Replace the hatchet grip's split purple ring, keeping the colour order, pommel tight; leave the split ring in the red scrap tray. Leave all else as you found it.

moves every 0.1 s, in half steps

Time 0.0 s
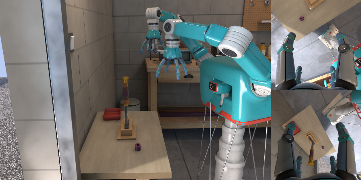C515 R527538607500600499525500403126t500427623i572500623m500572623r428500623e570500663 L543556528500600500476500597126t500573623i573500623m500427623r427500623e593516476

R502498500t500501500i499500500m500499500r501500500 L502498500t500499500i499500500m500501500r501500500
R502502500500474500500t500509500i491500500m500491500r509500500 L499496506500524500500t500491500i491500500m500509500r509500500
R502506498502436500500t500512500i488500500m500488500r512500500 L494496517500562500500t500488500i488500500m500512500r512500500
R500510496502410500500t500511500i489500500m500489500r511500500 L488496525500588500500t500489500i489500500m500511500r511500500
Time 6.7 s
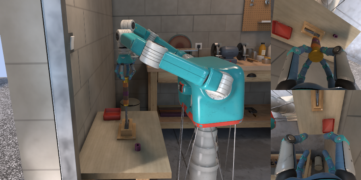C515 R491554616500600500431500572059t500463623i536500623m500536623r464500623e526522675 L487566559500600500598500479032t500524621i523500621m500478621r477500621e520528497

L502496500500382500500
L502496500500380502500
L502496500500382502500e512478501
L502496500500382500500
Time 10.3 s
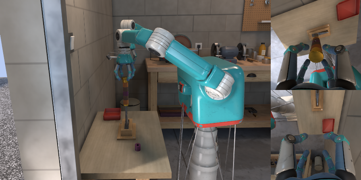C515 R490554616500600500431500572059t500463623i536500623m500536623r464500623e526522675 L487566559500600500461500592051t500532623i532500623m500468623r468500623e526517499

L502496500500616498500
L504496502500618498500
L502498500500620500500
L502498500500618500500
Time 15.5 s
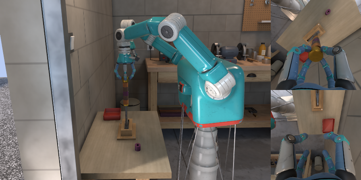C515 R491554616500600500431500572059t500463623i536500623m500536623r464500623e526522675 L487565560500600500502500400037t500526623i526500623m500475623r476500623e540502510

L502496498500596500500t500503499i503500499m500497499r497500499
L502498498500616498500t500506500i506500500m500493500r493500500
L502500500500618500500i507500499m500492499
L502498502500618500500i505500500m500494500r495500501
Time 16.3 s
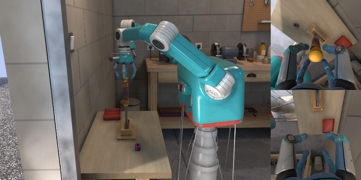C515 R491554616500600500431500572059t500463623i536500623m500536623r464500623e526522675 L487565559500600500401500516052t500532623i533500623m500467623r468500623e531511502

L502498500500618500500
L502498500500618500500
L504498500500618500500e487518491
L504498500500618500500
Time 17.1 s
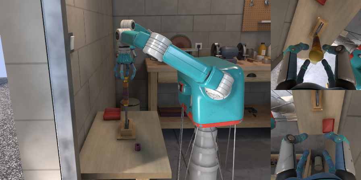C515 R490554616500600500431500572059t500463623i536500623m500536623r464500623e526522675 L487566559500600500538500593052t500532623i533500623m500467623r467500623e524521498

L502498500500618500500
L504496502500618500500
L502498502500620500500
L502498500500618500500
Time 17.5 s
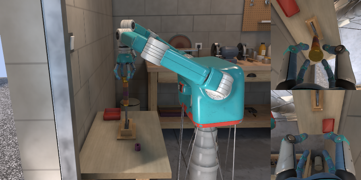C515 R491554616500600500431500572059t500463623i536500623m500536623r464500623e526522675 L487566559499600500596501529052t500532623i533500623m500467623r467500623e521525497

L502498500500618498500t500493500i492500500m500507500r508500500e492518499
L502498500500618498500t500499500i498500500m500502500r503500499
L502496502500618500500t500493498i489500497m500510497r511500496
L502496500500618500500t500496500i495500500m500504500r505500500
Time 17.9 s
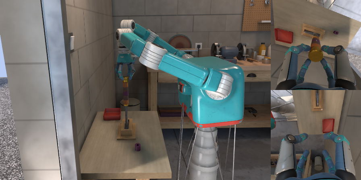C515 R491554616500600500431500572059t500463623i536500623m500536623r464500623e526522675 L487565560500600500582500443041t500527622i526500622m500473622r474500621e519530497

L502496500500592500500t500497501i496500501m500503501r503500501
L502498500500544500500t500498501i503500501m500501502r496500502
Lt500503501m500503501
Lt500498499i496500499m500503499r503500499
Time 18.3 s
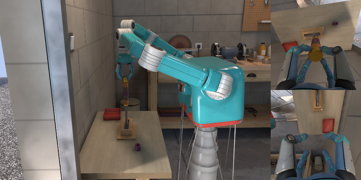C515 R491554616500600500431500572059t500463623i536500623m500536623r464500623e526522675 L487565559500600500561500421039t500527623i528500623m500474623r472500623e518532497

Lt500493497i488500496m500509496r512500496
Lt500487495i481500493m500515493r519500493
Lm500515494r516500494
L502498500i482500493m500516494r516500494
hold
Lt500489496
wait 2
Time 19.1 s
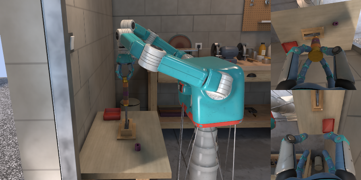C515 R491554616500600500431500572059t500463623i536500623m500536623r464500623e526522675 L487566559500600500562500421034t500524622i525500623m500476622r477500622e518532497

L502498500500450500500e506488497
L502498500500400500500
L502498500500384500500
L502498500500382500500
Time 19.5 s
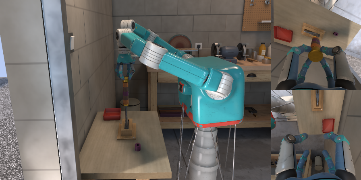C515 R491554616500600500431500572059t500463623i536500623m500536623r464500623e526522675 L487566559500600500595500468034t500524623i525500623m500476622r477500622e519529497

L502498500500382502500
L502498500500380502500m501515494e512476499
L502498500500382500500m501515494
L502498500500382500500m501515494
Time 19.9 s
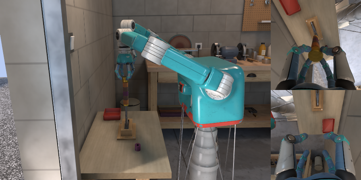C515 R491554616500600500431500572059t500463623i536500623m500536623r464500623e526522675 L487566559500600500584500554034t500524623i525500623m500476622r477500622e522524497

L500498500500382500500m501515494
L500498500498382502500m501515494
L500498500498380502500t500487495i480500492m501517493r518500492e515476507
L502498500500382500500t500489496i482500493m501515494r515500494
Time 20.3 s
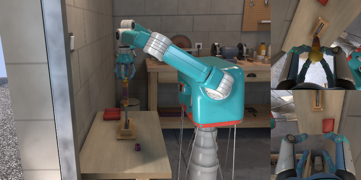C515 R491554616500600500431500572059t500463623i536500623m500536623r464500623e526523675 L487566559500600500510500599034t500524623i525500623m500476622r477500622e524520498

L502498500500382500500m501515494
L502498500500382502500t500488495i481499492m501516493r517499493
L502498500500382502500m501516493e517474508
L502498498500382500500t500486494i479499490m501518492r519499491
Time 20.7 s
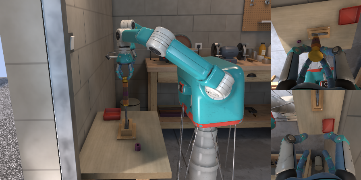C515 R491554616500600500431500572059t500463623i536500623m500536623r464500623e526522675 L487566560500600500429500570034t500524623i525500623m500476622r477500622e527515499

L502498498498382500500t500488495i481499492m501516493r517499493
L500498498498382500500t500486494i479499490m501518492r519499491
L500498500500382500500t500485493i477499489m501520490r521499489e520476516
L502498500500380500500t500484493i476499488m501521490r522499489
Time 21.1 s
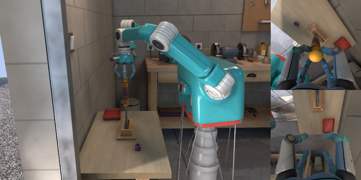C515 R491554616500600500431500572059t500463623i536500623m500536623r464500623e526522675 L487566560500600500401500489034t500524622i525500623m500476622r477500622e531510502

L504498498498382500500m501521490
L502498498498382500500i476499488m501521490r522499489
L502496498500382500500i476499488m501521490r522499489
L502496500500382502500t500488495i481499492m501517493r517499493e524476524
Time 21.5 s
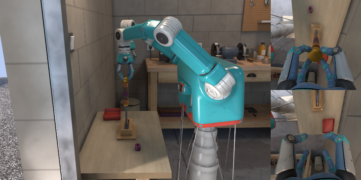C515 R491554616500600500431500572059t500463623i536500623m500536623r464500623e526522675 L487566560501600500446500416034t500524622i525500622m500476622r477500622e535506506

L502498500500380500500t500496499i493500498m500506498r506500498
L502496500500398500500t500501500i501500500m500499500r499500500
L502498498500480500500t500502500i502500500m500498500r498500500
L502498500500570500500t500503500i503500500m500497500r497500500
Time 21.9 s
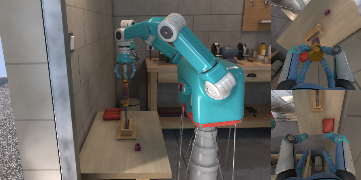C515 R491554616500600500431500572059t500463623i536500623m500536623r464500623e526522675 L487565560500600500502500400038t500526623i527500623m500474623r475500623e539503509

L502498500500610500500t500504500i504500500m500497500r496500500
L502498500500616500500t500506500i505500500m500494500r493500500
L504496500500618500500e482518482
L502496500500620500500i503500500
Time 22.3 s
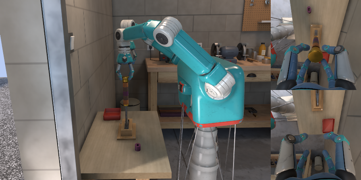C515 R491554616500600500431500572059t500463623i536500623m500536623r464500623e526522675 L487566559500600500425500434048t500531623i531500623m500469623r470500623e534507505

L502498502500618500500t500502500
L502498500500616500500
L502498500500616500500
L502498500500618500500
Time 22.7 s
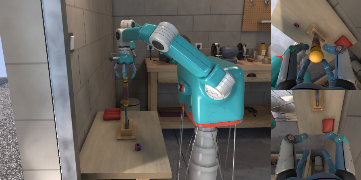C515 R491554616500600500431500572059t500463623i536500623m500536623r464500623e526522675 L487566559500600500401500517052t500533623i532500623m500468623r468500623e530512501

L502498500500618500500e485520489
L502496500500620500500
L502496500500620500500
L502498500500618498500
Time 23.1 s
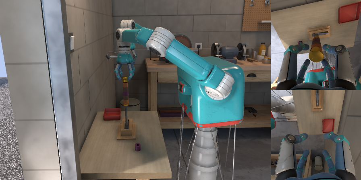C515 R491554616500600500431500572059t500463623i536500623m500536623r464500623e526522675 L487565559500600500452500588052t500533623i532500623m500468623r468500623e526517499

L502498500500616498500e487520495
L502498502500616500500
L502496502502618500500
L502498500500620500500
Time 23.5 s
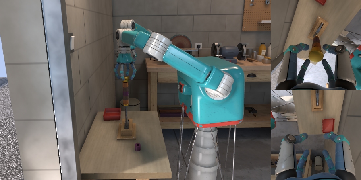C515 R491554616500600500431500572059t500463623i536500623m500536623r464500623e526523675 L487565559500600500538500593052t500533623i532500623m500468623r468500623e523522497

L502498500500618500500
L502498502500618500500e492514499
L502498500500620500500
L504496500500620498500t500497500i496500500m500504500r503500500
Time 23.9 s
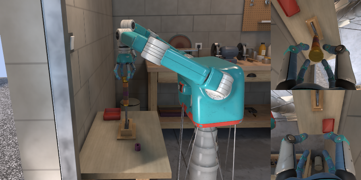C515 R491554616500600500431500572059t500463623i536500623m500536623r464500623e526522675 L487565559499600500596500529052t500533623i532500623m500468623r468500623e521526497

L502498500500620498500t500489500i490500500m500510500r510500500
L500498502500618500500t500496500i494500499m500506499r506500499
L502498500500618500500i498500500m500502500r501500500
L502496500500610500500t500501500i496500500m500504500r504500500
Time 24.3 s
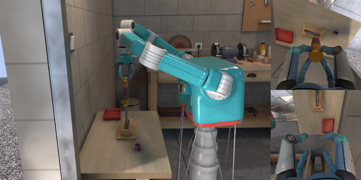C515 R491554616500600500431500572059t500463623i536500623m500536623r464500623e526522675 L487565560500600500583500444040t500527623i526500623m500474622r474500622e519530497

L502498500500570500500i501500501r503500501
Lt500501500i501500500
Lt500497499i495500498m500504499r503500499
L504496500500500500500t500491497i484500494m500513495r512500495
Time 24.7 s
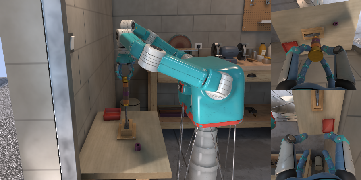C515 R491554616500600500431500572059t500463623i536500623m500536623r464500623e526522675 L487566559500600500562500421038t500528623i527500623m500476623r476500623e518532497

Lt500484493i476500489m500521489r521500489
L502496500500492500500t500484493i475500488m500523488r522500488
L502496500500450500500r522500489e506486499
L502496500500406500500t500486494
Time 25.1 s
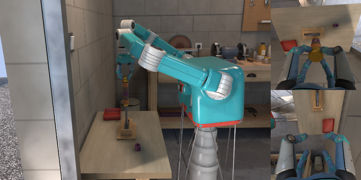C515 R490554616500600500431500572059t500463623i536500623m500536623r464500623e526522675 L487566560500600500573500432033t500524622i524500622m500478622r477500622e519531497

L502494500500386502500
L502494500500384502500
L502496500500382500500
L504496500500380500500e510476503
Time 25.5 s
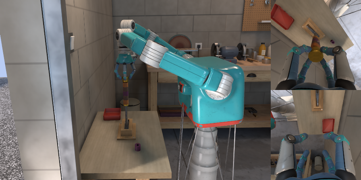C515 R491554616500600500431500572059t500463623i536500623m500536623r464500623e526522675 L487566559500600500599500513033t500525622i524500622m500478622r477500622e520527496

L502494502498382500500
L502494502498380500500
L502496502500382502500
L502496500500382502500
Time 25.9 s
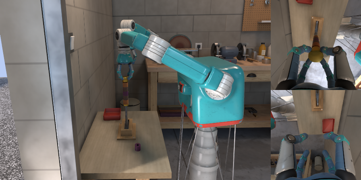C515 R490554616500600500431500572059t500463623i536500623m500536623r464500623e526522675 L487566559500600500553500585033t500524622i524500622m500478622r477500622e523523497

L502494500500382502500e515476505
L502494502500380500500
L502496500500380500500
L502496500500382500500
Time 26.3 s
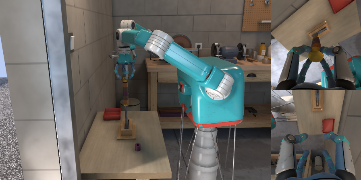C515 R491554616500600500431500572059t500463623i536500623m500536623r464500623e526523675 L487566559500600500466500594033t500524622i524500622m500478622r477500622e525518498

L502494500498382500500e517474510
L502494500498382500500
L502494500498380502500
L502494498500382502500
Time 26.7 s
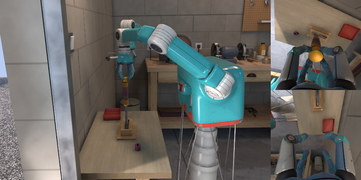C515 R491554616500600500431500572059t500463623i536500623m500536623r464500623e526522675 L487566560500600500406500533033t500524622i524500622m500478622r477500622e529513500

L502494498500382500500e521474514
L502494498500382500500
L502494500500382500500
L504494500500382500500
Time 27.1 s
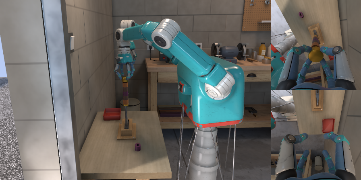C515 R491554616500600500431500572059t500463623i536500623m500536623r464500623e526522675 L487566560500600500415500447033t500524622i524500622m500478622r477500622e533508504

L502494500498380500500
L502494500498382500500t500489496i482499492m499517493r516499493
L502494500500382502500t500496499i493500498m500506498r506500498e527478526
L502494498500398502500t500501500i501500500m500499500r499500500
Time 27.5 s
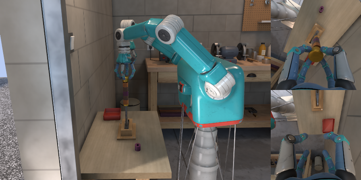C515 R490554616500600500431500572059t500463623i536500623m500536623r464500623e526523675 L487565560500600500489500401034t500525622i524500623m500477623r477500622e538503509

L504494498500482500500t500502500i502500500m500498500r498500500
L502496500500568500500t500503500i503500500m500497500r497500500
L502498498500610500500t500504500i504500500m500497500r497500500
L502498500500620500500t500505500i506500500m500493500r494500500
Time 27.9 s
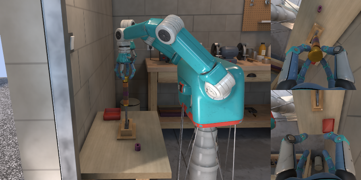C515 R491554616500600500431500572059t500463623i536500623m500536623r464500623e526523675 L487565559500600500461500408041t500528622i528500623m500473623r474500623e536505507

L502498500500618498500i505500500m500494500r494500500
L502498500500618500500t500503501e481518486
L502498500500616500500
L504498502500618500500
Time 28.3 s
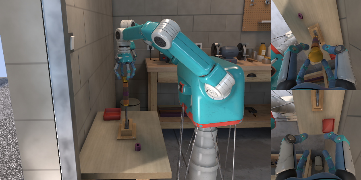C515 R491554616500600500431500572059t500463623i536500623m500536623r464500623e526522675 L487565559500600500404500472051t500532623i532500623m500468623r468500623e532509503

L502498500500620500500
L502498500500618500500
L502498500500618500500
L502496500500618500500e485520491
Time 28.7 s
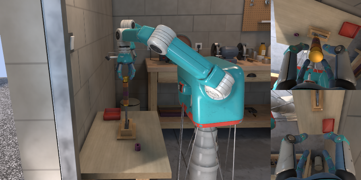C515 R491554616500600500431500572059t500463623i536500623m500536623r464500623e526522675 L487565559500600500419500558052t500532623i533500623m500467623r468500623e528515499

L502496500500618500500
L502498500500618498500t500496500i496500500m500504500r503500501
L502498500500618498500t500495500i490500500m500510500r510500501
L502498502500618500500t500495500i490500500m500510500e489518495
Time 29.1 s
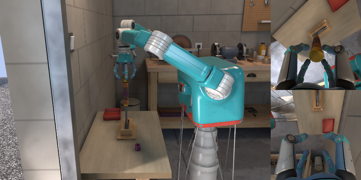C515 R491554616500600500431500572059t500463623i536500623m500536623r464500623e526522675 L487565559500600500494500600046t500530623i530500623m500470623r470500623e524520498

L502498502500618500500t500495500i495500500m500505500r506500500
L502498500500612500500t500495500i496500500m500504500r501500499
L502496500500568500500t500499499i497500499m500503499r505500498
L502498500500524500500t500494497i488500496m500511496r513500495
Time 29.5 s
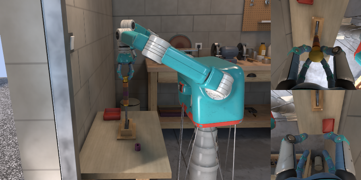C515 R490554616500600500431500572059t500463623i536500623m500536623r464500623e526522675 L487565559500600500563500578037t500526624i525500624m500476623r474500623e522523497

L502498500500504500500t500487494i480500491m500519491r522500490
L502496500t500483493i475500487m500524488r526500487
L502496500500492500500r526500487
L502496500500450500500
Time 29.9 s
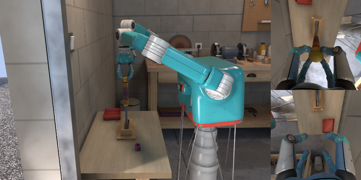C515 R491554616500600500431500572059t500463623i536500623m500536623r464500623e526522675 L487565559500600500563500578033t500524622i523500623m500478622r477500623e522523497

L502494500500406500500e512480503
L502494500500386502500
L502494500500380502500
L502492500500382500500
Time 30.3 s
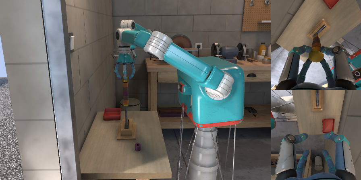C515 R491554616500600500431500572059t500463623i536500623m500536623r464500623e526522675 L487565559500600500489500599033t500524622i523500623m500478622r477500623e525519498

L502492500500382500500e517474510
L502492500500380502500
L502492500500380502500
L502492500500382500500
